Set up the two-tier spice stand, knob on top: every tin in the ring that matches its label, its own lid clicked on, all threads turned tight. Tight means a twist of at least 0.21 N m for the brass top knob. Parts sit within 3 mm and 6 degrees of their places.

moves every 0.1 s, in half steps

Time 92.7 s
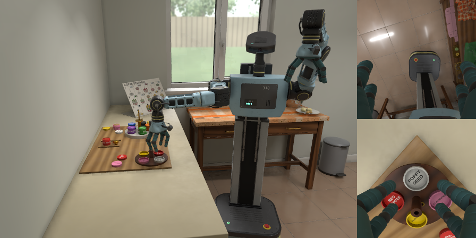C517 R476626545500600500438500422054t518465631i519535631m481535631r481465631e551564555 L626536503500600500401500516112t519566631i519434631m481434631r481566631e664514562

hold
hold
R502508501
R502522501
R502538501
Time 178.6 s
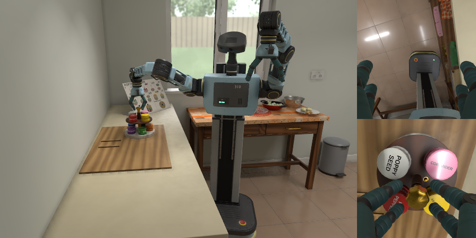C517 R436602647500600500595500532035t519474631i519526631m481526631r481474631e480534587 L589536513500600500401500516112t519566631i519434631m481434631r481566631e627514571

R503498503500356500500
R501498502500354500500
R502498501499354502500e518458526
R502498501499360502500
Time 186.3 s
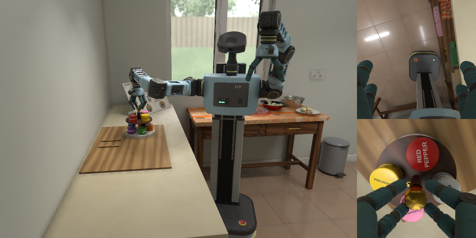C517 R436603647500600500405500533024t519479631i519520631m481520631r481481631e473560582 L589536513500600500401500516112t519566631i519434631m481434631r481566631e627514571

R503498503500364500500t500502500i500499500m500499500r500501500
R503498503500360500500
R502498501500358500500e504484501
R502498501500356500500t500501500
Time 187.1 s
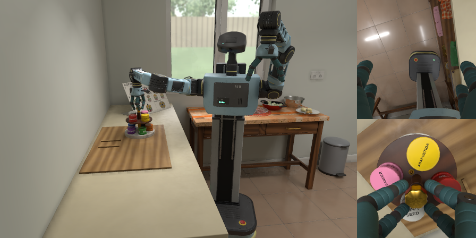C517 R436603647500600500469500405020t519482631i519518631m481518631r481482631e475552582 L589536513500600500401500516112t519566631i519434631m481434631r481566631e627514571

R503500503498358499500
R502500501498358499500
R502498501499356502500
R502498501499356502500
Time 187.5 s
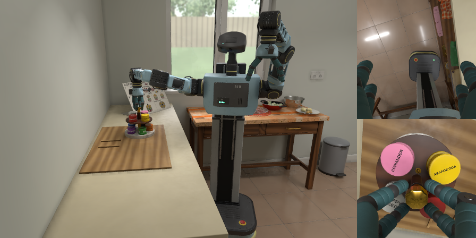C517 R436603647500600500547499412020t519482631i519518631m481518631r481482631e476547583 L589536513500600500401500516112t519566631i519434631m481434631r481566631e627514571

R501498502499356502500
R501498502500356500500
R503498503500356500500
R504498501500358500500
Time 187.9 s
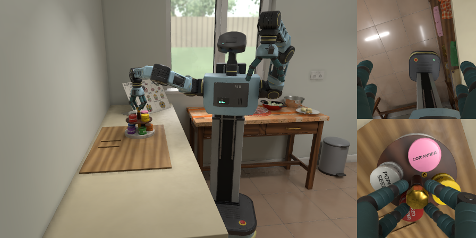C517 R436603647501600500596499473020t519482631i519518631m481518631r481482631e478541585 L589536513500600500401500516112t519566631i519434631m481434631r481566631e627514571

R502498501499358502500e514466510
R502498501499358502500
R502498501499356502500
R503498503500356500500
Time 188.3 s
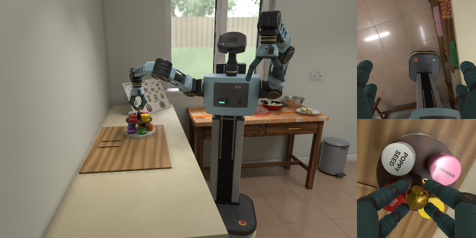C517 R436603647500600500586500551020t519482631i519518631m481518631r481482631e480535587 L589536513500600500401500516112t519566631i519434631m481434631r481566631e627514571

R503498503500356500500
R501498502499356502500
R502498501499356502500
R502498501499362502500
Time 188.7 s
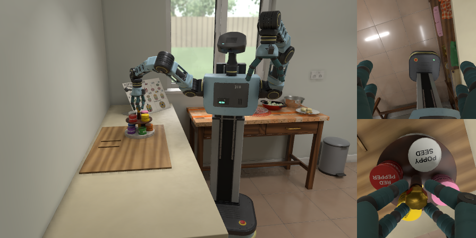C517 R436603647500600500523500597020t519482631i519518631m481518631r481482631e483527591 L589536513500600500401500516112t519566631i519434631m481434631r481566631e627514571

R502498501500382500500
R502498501500410500500e509474519
R501500502500444500500
hold
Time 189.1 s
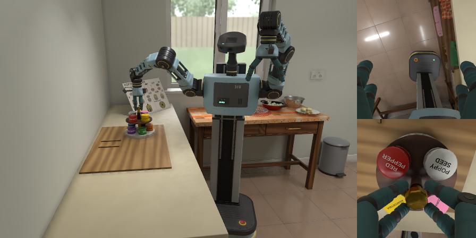C517 R436603647500600500475500597020t519482631i519518631m481518631r481482631e485522595 L589536513500600500401500516112t519566631i519434631m481434631r481566631e627514571

hold
hold
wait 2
R504498501500504500500t500506500i500495500m500495500r500505500
R504498501500508500500
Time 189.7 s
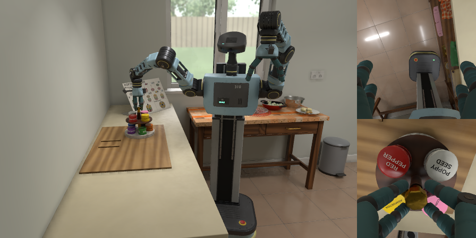C517 R436603647500600500473500596019t519483631i519518631m481518631r481483631e485521595 L589536513500600500401500516112t519566631i519434631m481434631r481566631e627514571

R502498501500516500500t500506500i500495500m500495500r500505500
R501498502500530500500t500506500i500495500m500495500r500505500
R501498502500552500500t500506500i500495500m500499500r500503500
R501498502500578500500t500506500i500495500r500500499
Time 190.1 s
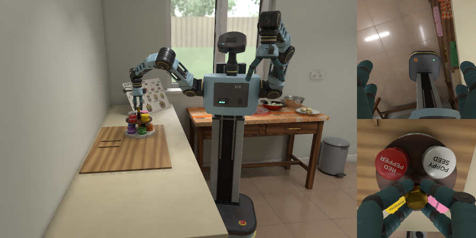C517 R436603647501600500488500599006t519490632i519512631m481514632r481487632e484523594 L590536513500600500401500516112t519566631i519434631m481434631r481566631e627514571

R501500502500604500500t500505497i500494497m500493497r500507497
R501500502500624500500t500512493i500482491m500479491r500519491
R503500503500634500500t500519489i500473484m500470484r500529484
R504498501500640500500t499520488i500470480m500467480r500533480
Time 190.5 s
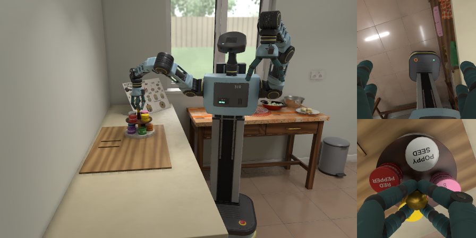C517 R436603647501600500549500587000t520495629i519508630m481511631r481489630e482529590 L589536513500600500401500516112t519566631i519434631m481434631r481566631e627514571

R502498501500640500500r500532480
R502498501502642501500
R502498501502642501500r500530480
R502498501502642501500
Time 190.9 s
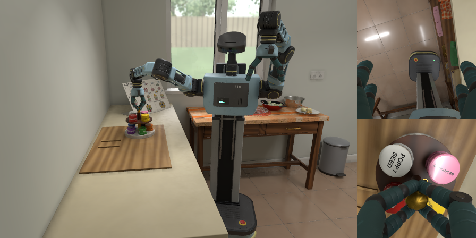C517 R436603647501600500596500526000t520497628i519507629m481509630r481491630e480536586 L589536513500600500401500516112t519566631i519434631m481434631r481566631e627514571

R502498501500642500500
R502498501500642500500
R502498501500642500500
R502498501500642500500
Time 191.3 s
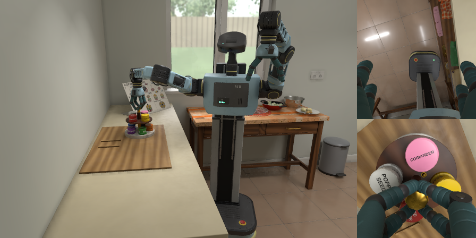C517 R436603647500600500586500449000t520497628i519507629m481509630r481491630e478543584 L590536513500600500401500516112t519566631i519434631m481434631r481566631e627514571

R500498500500642500500
R499498502501642498500
R499498502501642498500
R499498502501642498500
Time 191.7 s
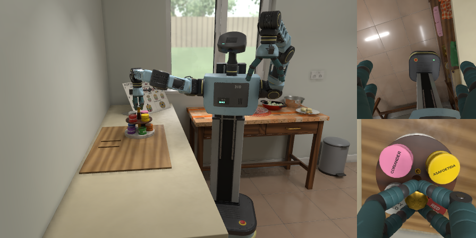C517 R436603647500600500524499403000t520497628i519507629m481509630r481491630e476548583 L590536513500600500401500516112t519566631i519434631m481434631r481566631e627514571

R499498502500642500500
R499498502500642500500e493536494
R499498502500642500500
R499498502501644498500
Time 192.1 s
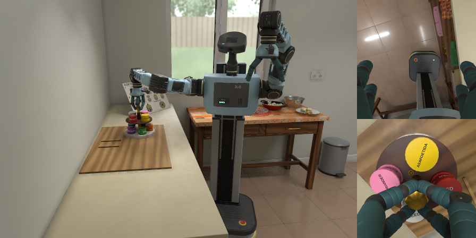C517 R436603647500600500447500415000t520497628i519507629m481508630r481491630e475554582 L590536513500600500401500516112t519566631i519434631m481434631r481566631e627514571

R499498502501644498500
R501498502500642500500
R501498502500642500500
R501498502500642500500
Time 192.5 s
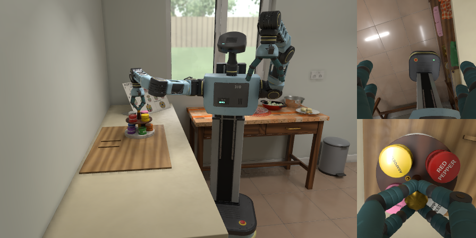C517 R436603647500600500402500479000t520497628i519507629m481508630r481491630e474558582 L590536513500600500401500516112t519566631i519434631m481434631r481566631e627514571

R501498502500642500500
R501498502500638500500
R501498502500618500500
R501498502500590500500
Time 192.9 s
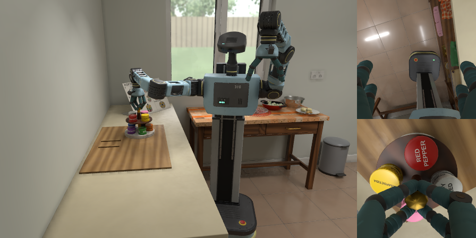C517 R436603647501600500414501552000t520497628i519507629m481508630r481491630e473561582 L590536513500600500401500516112t519566631i519434631m481434631r481566631e627514571

R501498502499556502500
Rt499514492i500475484m500474484r500527483
Rt499515491i500474483m500473482r500529482
Rt499510494i500481489m500480488r500522488
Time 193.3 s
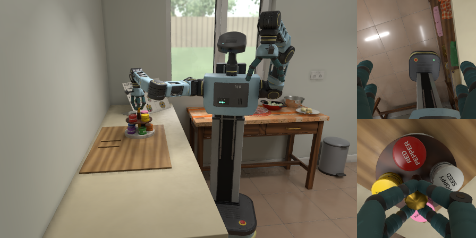C517 R436603647500600500429500571000t520497628i519507629m481508630r481491630e473561582 L590536513500600500401500516112t519566631i519434631m481434631r481566631e627514571

hold
hold
R501498502500498500500t499508496i500483491m500482490r500520490
R501498502500494500500t499500499i500494496m500492496r500509495
R502498501500484500500t499490502i500506501m500505500r500496500
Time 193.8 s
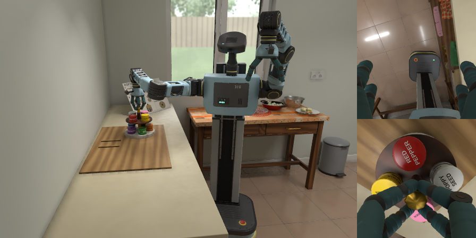C517 R436603647500600500428500570000t520495629i519508629m481509630r481489630e473561582 L589536513500600500401500516112t519566631i519434631m481434631r481566631e627514571

R504498501500470500500t499487502i500511501m500509501r500492500
R504498501498446499500t499486503i500512502m500510501r500492501
R504498501498422499500t498489502i500511502m500509501r500492501e503496497
R502498501498396499500t499496501i500504501m500504501r500496501
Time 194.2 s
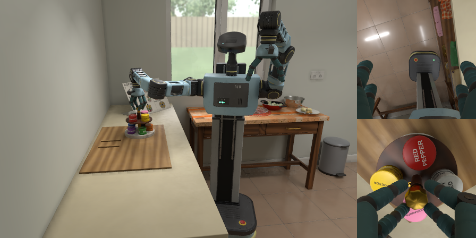C517 R436603647501600500410501544023t519480631i519519631m481519631r481481631e473560582 L589536513500600500401500516112t519566631i519434631m481434631r481566631e627514571

R501498502499378502500t499500500i500501500m500500501r500499500
R501498502499366502500t500502500i500498500m500498500r500501500
R503498503499360502500
R504498501500358500500
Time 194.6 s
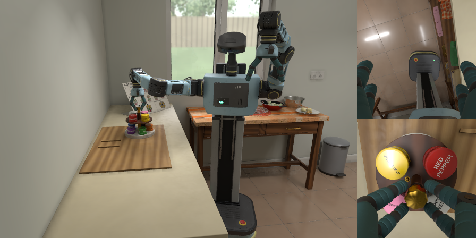C517 R436603647500600500404500471021t518482631i519518631m481518631r481481631e474558582 L589536513500600500401500516112t519566631i519434631m481434631r481566631e627514571

R502498501500358500500
R502500501500358500500
R502500501500356500500
R501498502500356500500
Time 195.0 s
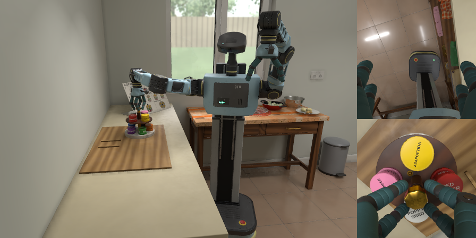C517 R436603647500600500454500411020t518482631i519518631m481518631r481482631e475553582 L589536513500600500401500516112t519566631i519434631m481434631r481566631e627514571

R504498501500358500500e506478502
R501498502500358500500
R504498501500358500500
R502498501500356500500
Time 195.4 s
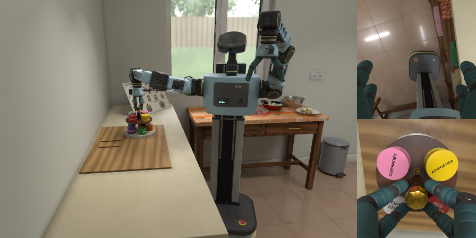C517 R436603647501600500531500405020t518482631i519518631m481518631r481482631e476549583 L589536513500600500401500516112t519566631i519434631m481434631r481566631e627514571

R502498501499358502500
R501498502499358502500
R503500503500358500500
R503500503500358500500
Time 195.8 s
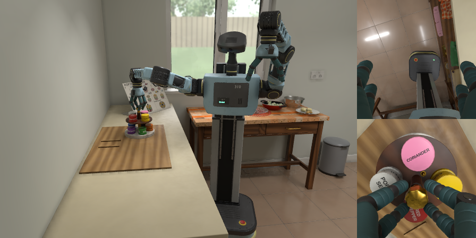C517 R436603647500600500590500456020t518482631i519518631m481518631r481482631e478543584 L590536513500600500401500516112t519566631i519434631m481434631r481566631e627514571

R502498501500356500500
R502498501500356500500
R502498501499358502500
R504498501499358502500
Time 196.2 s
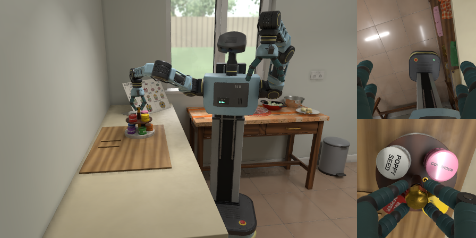C517 R436603647500600500594500534020t518482631i519518631m481518631r481482631e479537586 L589536513500600500401500516112t519566631i519434631m481434631r481566631e627514571

R503498503500358500500
R501498502500358500500e513462518
R501498502500358500500
R502498501498358499500
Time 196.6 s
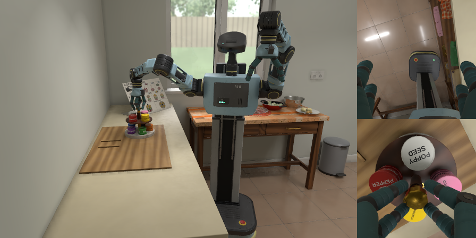C517 R436603647501600500541500591020t518482631i519518631m481518631r481482631e482530589 L589536513500600500401500516112t519566631i519434631m481434631r481566631e627514571

R502498501498362501500
R502498501499382502500
R501498502499410502500
R501498502500444500500
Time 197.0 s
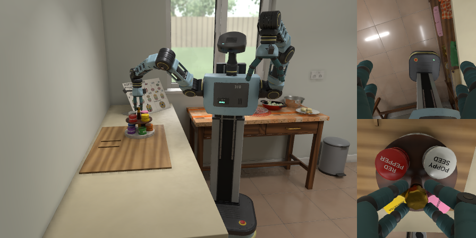C517 R436603647500600500479500598020t518482631i519518631m481518631r481482631e484523594 L590536513500600500401500516112t519566631i519434631m481434631r481566631e627514571

hold
hold
hold
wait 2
R504498501500502500500t500506500i500494500m500495500r500505500
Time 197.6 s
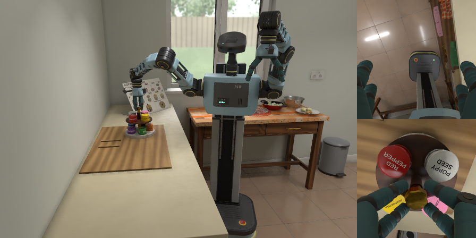C517 R436603647501600500471500596020t518482631i519518631m481518631r481482631e484522595 L589536513500600500401500516112t519566631i519434631m481434631r481566631e627514571

R504500501500506500500
R504500501500516500500t500506500m500495500r500505500
R502498501500530500500t500506500i500494500m500495500r500505500
R501498502500554500500t500501500i500499500m500497500r500505500
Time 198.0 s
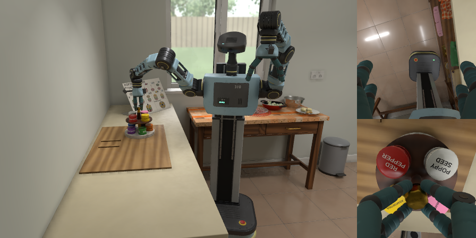C517 R436603647501600500479500598009t518488632i519513632m481514631r481487631e484523594 L589536513500600500401500516112t519566631i519434631m481434631r481566631e627514571

R501498502500578500500t500502499i500498499m500498499r500501499
R501500502500604500500t500510495i500486493m500486493r500513494
R502500501500624500500t500517491i500476487m500476487r500523487
R502498501500634500500t500519490i500473484m500472484r500526485e485552466
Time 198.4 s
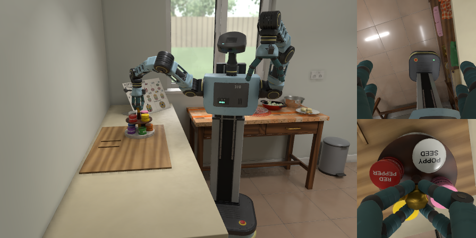C517 R436603647501600500530500595001t519492630i519509630m481511630r481490630e482528591 L589536513500600500401500516112t519566631i519434631m481434631r481566631e627514571

R504498501502640501500t500518490i500472483m500472483r500528483
R502498501502642501500t499517490i500471481m500470481r500529481
R502496501502642501500
R502496501500642500500
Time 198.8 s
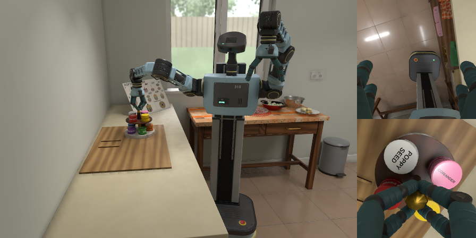C517 R436603647501600500589499546000t520496628i519507630m481508629r481491630e480536586 L589536513500600500401500516112t519566631i519434631m481434631r481566631e627514571

R502496501500642500500
R502496501500642500500
R502496501502642501500
R502498501502642501500
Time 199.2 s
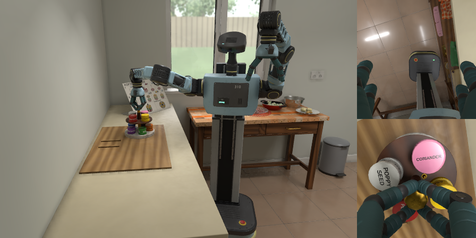C517 R436603647501600499595499469000t520496628i519507630m481508629r481491629e478542584 L589536513500600500401500516112t519566631i519434631m481434631r481566631e627514571

R501498502500642500500
R499496502500644500500
R501496502500644500500
R501498502501642498500
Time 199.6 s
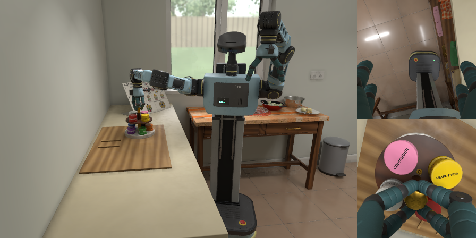C517 R436603647500600500543500410000t520496628i519507630m481508629r481491629e476548583 L590536513500600500401500516112t519566631i519434631m481434631r481566631e627514571

R501498502501642498500
R501498502501642498500
R501498502500642500500
R501498502500644500500
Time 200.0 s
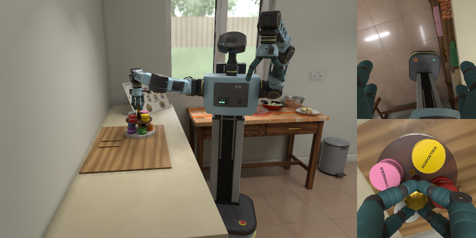C517 R436603647500600500466500406000t520496628i519507630m481508629r481491629e475553582 L589536513500600500401500516112t519566631i519434631m481434631r481566631e627514571

R501498502500644500500
R501498502500644500500
R503498503500642500500
R503498503500642500500
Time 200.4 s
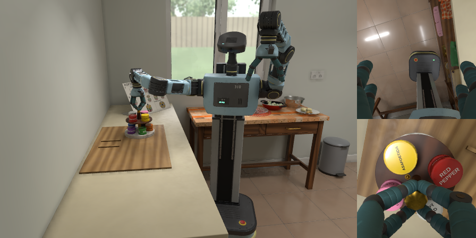C517 R436603647500600500409500459000t520496628i519507630m481508629r481491629e474557582 L589536513500600500401500516112t519566631i519434631m481434631r481566631e627514571

R503498503498642499500e494528500
R504498501500642500500
R504498501500638500500
R504498501500618500500
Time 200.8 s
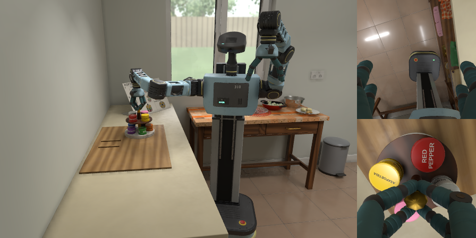C517 R436604647500600500407500536000t520496628i519507630m481508629r481491629e474561582 L589536513500600500401500516112t519566631i519434631m481434631r481566631e627514571

R504496501498592499500
R504496501500556500500
R502496501500528500500
Rt499513493i500474484m500475485r500526485
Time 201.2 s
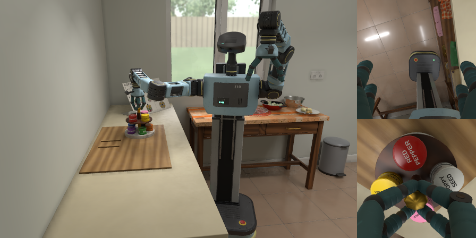C517 R436604647501600500429500570000t520496628i519507630m481508629r481491629e473562582 L589536513500600500401500516112t519566631i519434631m481434631r481566631e627514571

Rt499510495i500478487m500479488r500522488
Rt499513494i500475485m500476486r500525486
Rt498515492i500472482m500473483r500528482
Rt499512493i500475485m500476485r500525485
R504498501499496502500t499502498i500488493m500489493r500513493
R504498501499488502500t499491502i500504500m500504500r500497500
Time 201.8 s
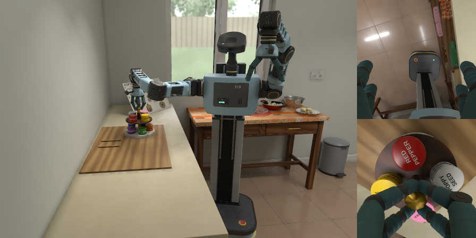C517 R436603647501600500429500571000t520496628i519508630m481508629r481491630e473562582 L589536513500600500401500516112t519566631i519434631m481434631r481566631e627514571

R504498501500478500500t499487503i500510501m500510501r500491501
R504498501500460500500t499485503i500511501m500511502r500491501
R501498502500436500500t498487503i500511502m500510502r500491502
R501498502498408499500t499495501i500507501r500495501
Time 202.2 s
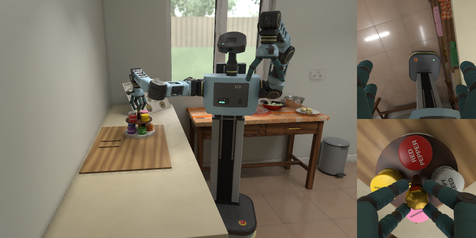C517 R436603647500600500417500555020t519481631i519518631m481518631r481483631e473561582 L590536513500600500401500516112t519566631i519434631m481434631r481566631e627514571

R501498502498384499500t499501500i500501500m500501500r500499500
R501498502498370499500m500499500r500501500
R502498501499362502500i500498500m500498500
R502498501499360502500e504486499
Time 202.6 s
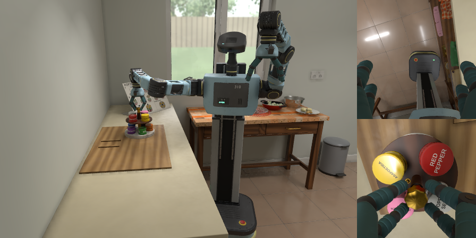C517 R436603647501600499400501490021t518481631i519519631m481519631r481482631e474558582 L589536513500600500401500516112t519566631i519434631m481434631r481566631e627514571

R504498501499358502500i500499500
R503498503500358500500
R501498502500356500500
R501498502500356500500
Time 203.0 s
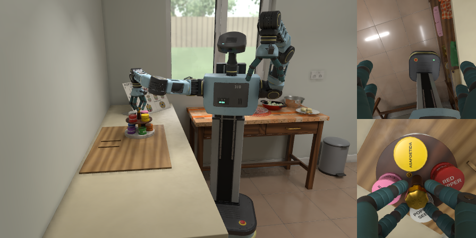C517 R436603647500600500437500422020t518482631i519518631m481518631r481482631e474555582 L589536513500600500401500516112t519566631i519434631m481434631r481566631e627514571

R502498501500358500500
R504500501500358500500
R504500501500358500500
R502498501499358502500
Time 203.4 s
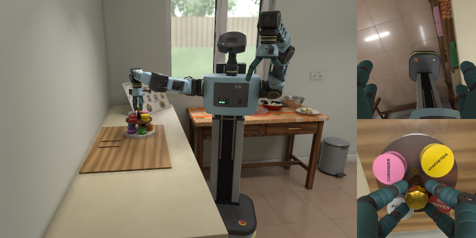C517 R436603647501600500512500401020t518482631i519518631m481518631r481482631e476550583 L589536513500600500401500516112t519566631i519434631m481434631r481566631e627514571

R501498502499358502500
R501498502499358502500
R501498502500356500500
R502498501500356500500
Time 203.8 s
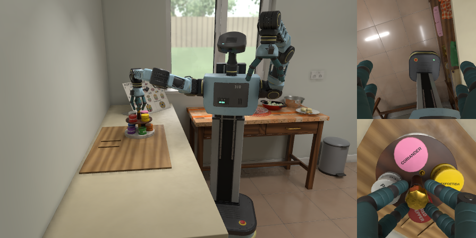C517 R436603647500600500580500440020t518482631i519518631m481518631r481482631e477545584 L589536513500600500401500516112t519566631i519434631m481434631r481566631e627514571

R504498501500358500500
R504498501499358502500e513468506
R504498501499358502500
R502498501499358502500
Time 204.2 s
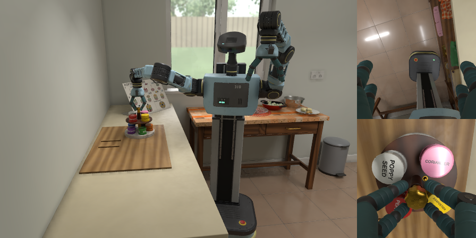C517 R436603647500600499599500515020t518482631i519518631m481518631r481482631e479539585 L589536513500600500401500516112t519566631i519434631m481434631r481566631e627514571

R501500502500358500500
R501500502500358500500
R501498502500356500500
R501498502499356502500
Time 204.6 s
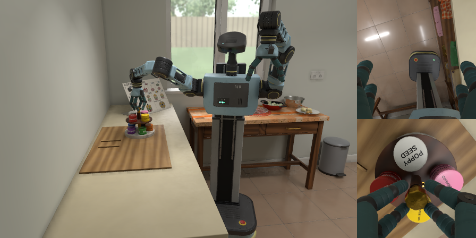C517 R436603647501600500558500582020t518482631i519518631m481518631r481482631e481532588 L589536513500600500401500516112t519566631i519434631m481434631r481566631e627514571

R502498501499358502500
R504498501499372502500
R504498501500396500500
R501498502500428500500
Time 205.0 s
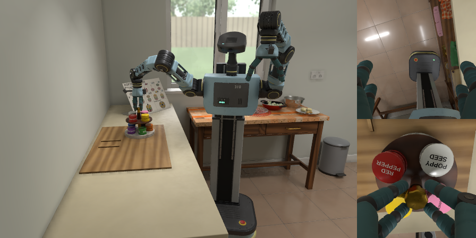C517 R436603647500600500489500599020t518482631i519518631m481518631r481482631e484525593 L590536513500600500401500516112t519566631i519434631m481434631r481566631e627514571

R501498502500458500500
hold
hold
hold
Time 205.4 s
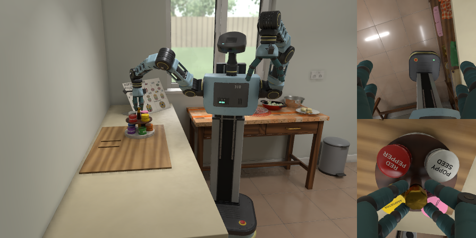C517 R436603647500600500471500596020t518482631i519518631m481518631r481482631e484523594 L589536513500600500401500516112t519566631i519434631m481434631r481566631e627514571

hold
R502498501500504500500t500505500i500495500m500495500r500505500
R502498501500508500500
R502498501500518500500t500505500i500495500m500495500r500505500
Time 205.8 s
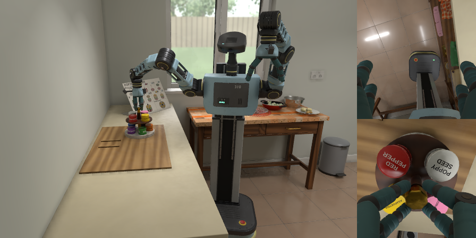C517 R436603647501600500473500596013t518486631i519515631m481514631r481485631e484523594 L589536513500600500401500516112t519566631i519434631m481434631r481566631e627514571

R501500502500530500500t500505500i500495500m500495500r500505500e493516488
R503500503500554500500t500505500i500495500m500499500r500501500
R503500503500578500500t500501500i500499500m500498500r500501500
R501500502500604500500t500508496i500488494m500486494r500513494
